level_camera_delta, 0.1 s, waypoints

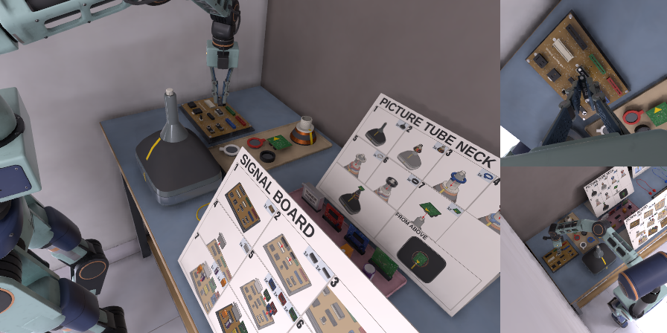R -70 528 988, -5 100 8, 99 4 12, 14. Base. Camera 624, 4 64 76, 100 -6 0

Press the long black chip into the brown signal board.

R471511553505468498493 B500500500
